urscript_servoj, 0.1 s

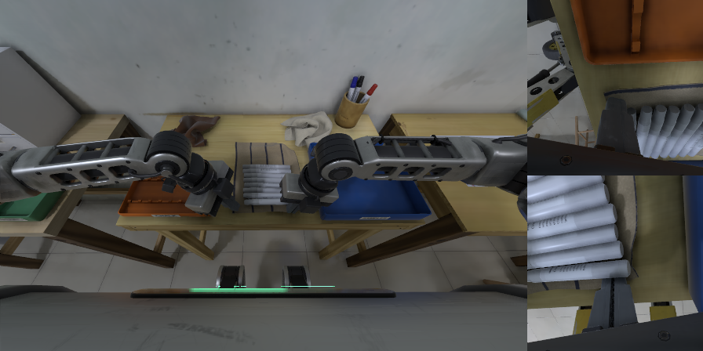R joints 65 42 -90 129 66 -77 88, 294 -74 17, 0 21 -98, -1 -98 -21, 2. L joints 60 49 -84 129 -110 68 152, 297 76 25, -3 -38 -93, 96 -26 8, 0. Torso joints 331. Base. Head 0 56. Camera 111 0 441, 56 0 -83, 0 -100 0
servoj([1.1414, 0.7264, -1.5763, 2.2527, 1.1442, -1.3367, 1.5371]) # right
rq_move(251) # right
servoj([1.0498, 0.8551, -1.4703, 2.2586, -1.9156, 1.1835, 2.6578]) # left
rq_move(255) # left
set_torso([0.331])
set_base([0.000, 0.000, 0.0000])
set_head([-0.0012, 0.9797])

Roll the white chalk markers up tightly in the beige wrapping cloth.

servoj([1.1279, 0.7594, -1.5656, 2.2634, 1.1454, -1.2949, 1.5125]) # right
rq_move(255) # right
servoj([1.0898, 0.8029, -1.5049, 2.2517, -1.9304, 1.2335, 2.5694]) # left
set_base([0.000, 0.000, 0.0001])
set_head([-0.0033, 0.9777])
